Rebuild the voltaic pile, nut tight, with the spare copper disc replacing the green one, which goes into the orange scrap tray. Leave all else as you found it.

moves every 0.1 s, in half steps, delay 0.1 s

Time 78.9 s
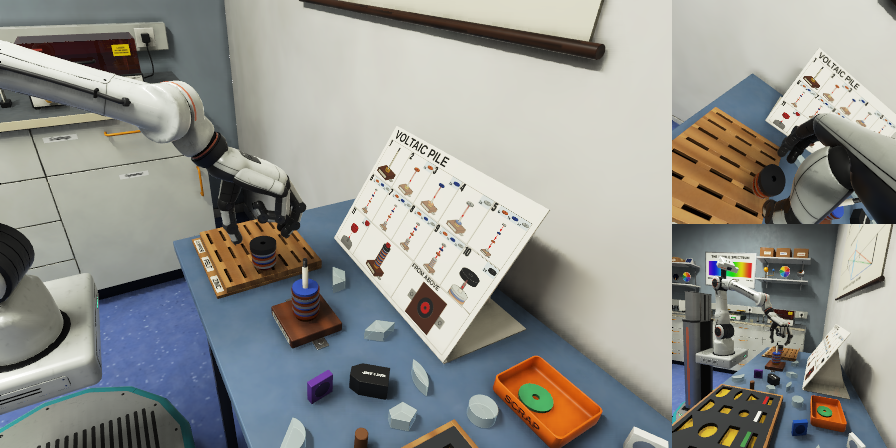C531 R460615433500600499591501541074t521519677i534614678m509614678r486557594l469555584e333526398

hold
hold
R500520500t500503500i500497500m500497500
R500540500t500505500i500495500m500495500
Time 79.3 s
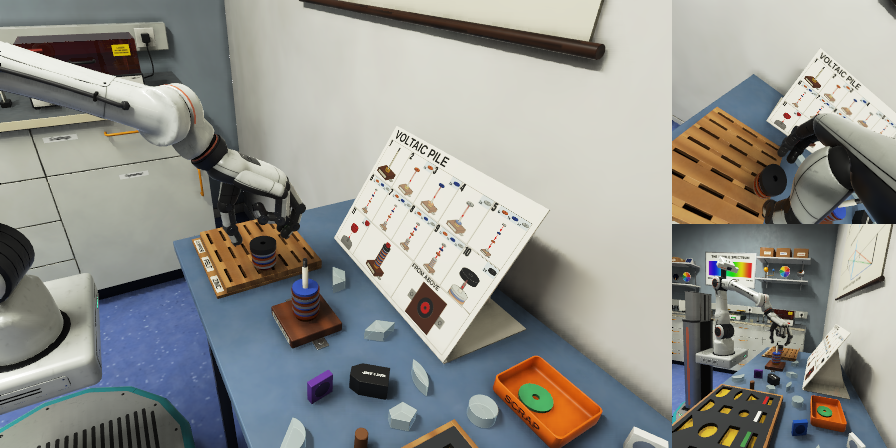C531 R460617433500600499591500542073t521519677i534613678m509613678r486557594l469555584e333526399

R500550500t500505500i500494500m500495500
R500548498t500504500i500494500m500495500
R500544498t500504500i500494500m500495500
R500534500t500504500i500494500m500495500
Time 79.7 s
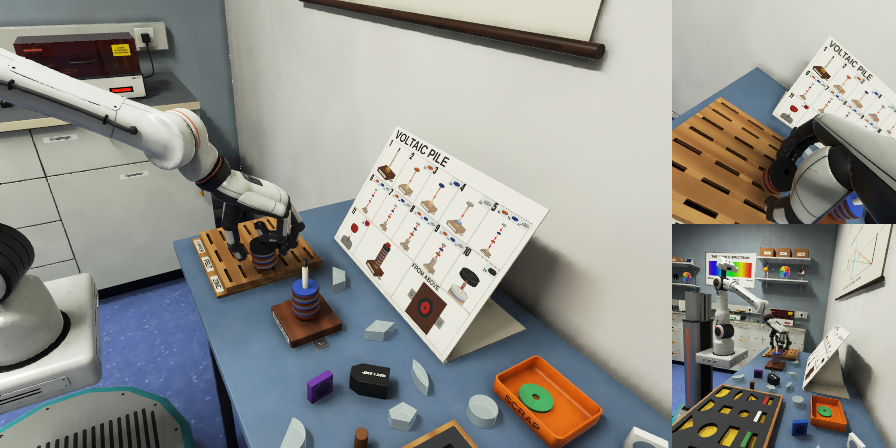C531 R460628433499600499591501542059t522525677i534605678m509606678r486557594l469555584e337525399

R500524500t500504500i500494500m500495500
R500514500t500504500i500494500m500495500
R500506498t500504500i500494500m500495500
Rt500504500i500498500m500495500
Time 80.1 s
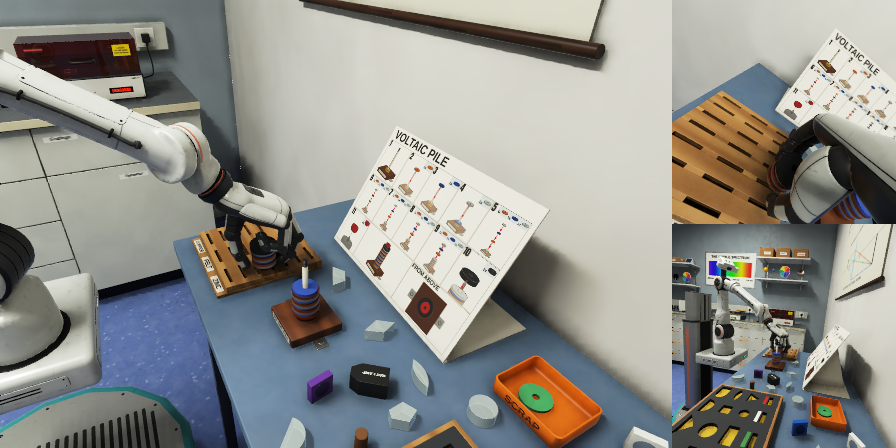C531 R460631433500600499591501542048t522530677i534599679m509600678r486557594l469555584e339525399

Rt500504500m500495500
Rt499504500m500499500
Ri499496499m500498499
Rt500510498i499492498m500495498r500500497l501500498
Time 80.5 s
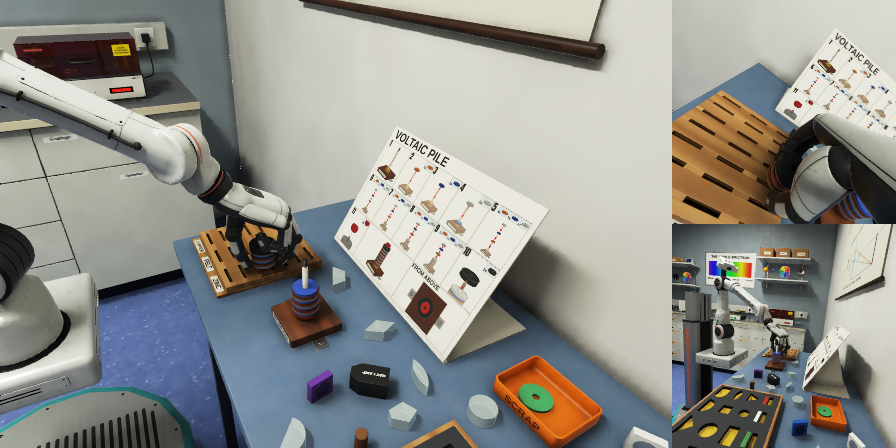C531 R460631433500600500591500541044t521533677i534598678m509598678r486557594l469555584e339525399

Rt501517496i498489497m500491497r500500496l501501496
Rt502520496i498488498m499490497r500500496
R498498500t502520496m499489497r500500496l501501496
R498496500i499488497r500500496l501501497
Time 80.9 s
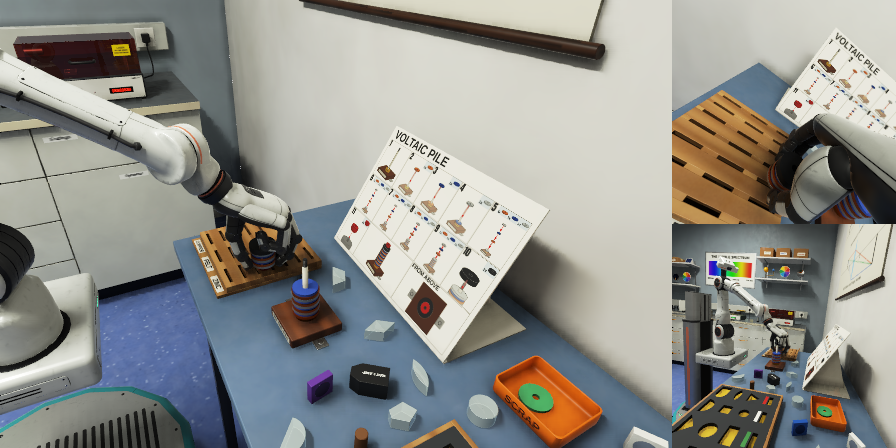C531 R460631433500600499591500542041t521534677i533597679m508596678r486557589l470557580e339525399

R500482500m500491497r500501496l501501497
R502466498t502520495r500501496l500501497
R505454491500502500500
R509448485r499501496l500501497
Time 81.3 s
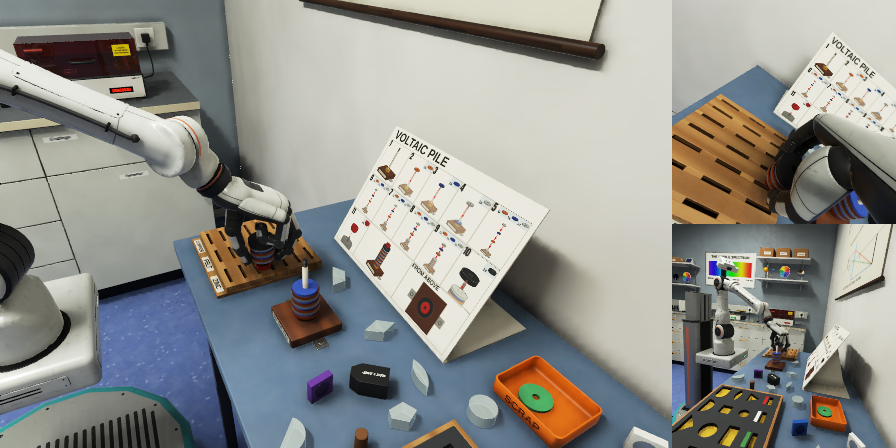C531 R460626432500600500591501541041t521533677i534596678m509595678r486558584l470558576e337525399

R514446479500504500500
R519448472500504500500r500501497l500501497
R526444459500506500500r500502498
R532438453500506500500
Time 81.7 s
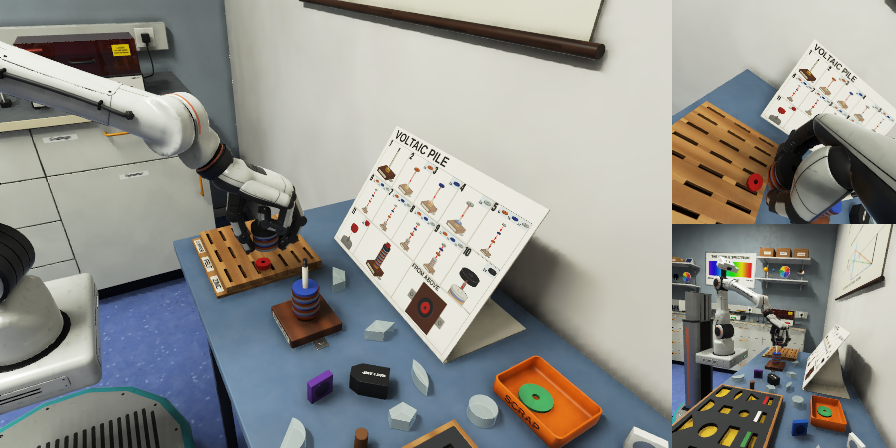C531 R465615426500600500593500538041t521533677i534596678m509595678r486559580l469559573e336525400

R532440453500506500500
R534444451498508500500r499502499
R533456449498508500500
R535466446500508500500
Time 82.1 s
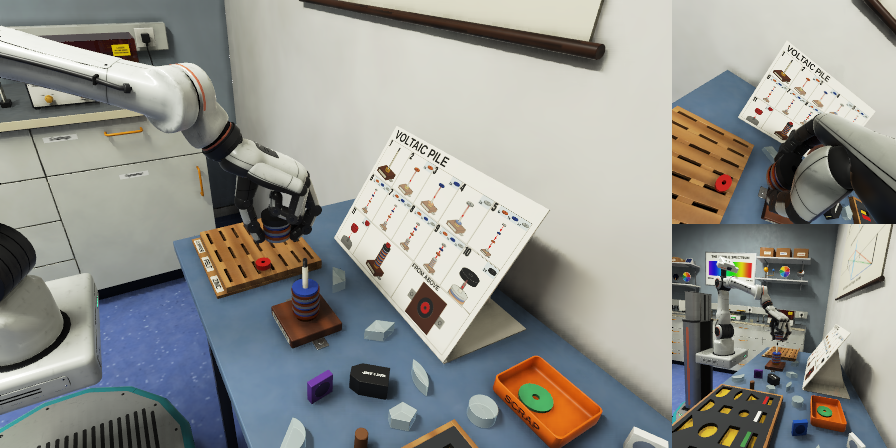C531 R472603415500600500595500533041t521533677i534596678m509595678r485561580l469559572e340525401

R539476442500508500500
R539482442498508500500
R533488449498508500500
R526492457498506498500
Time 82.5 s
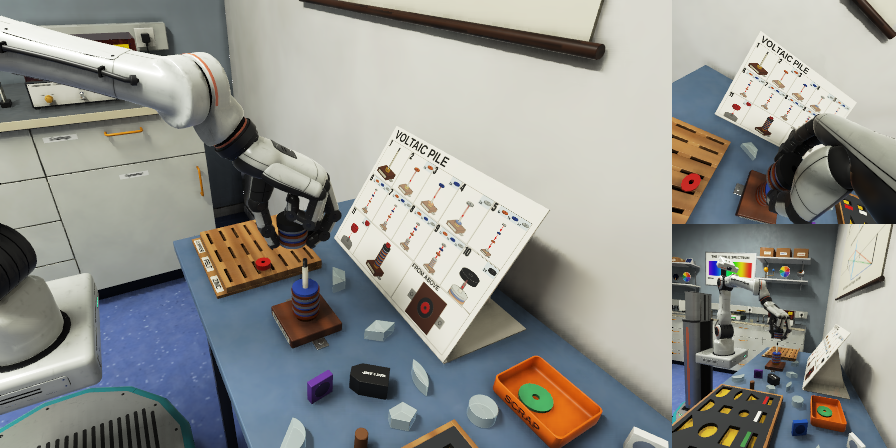C531 R481599403499600500596501527041t521533677i534596678m509595678r485561579l469559572e349525400

R517504472500504498500
R509514485
R501510494498502498500
hold
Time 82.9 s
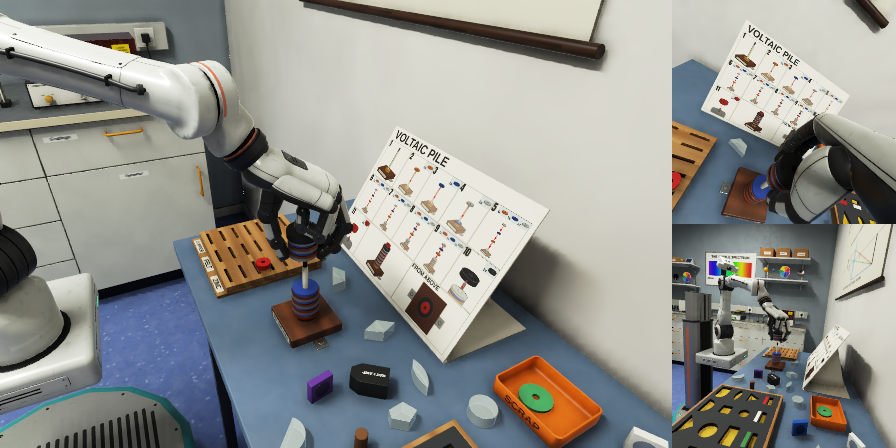C531 R484602399499600500597501525041t521533677i534596678m509595678r485561579l469559572e351525400

hold
hold
R502504502
R506510503
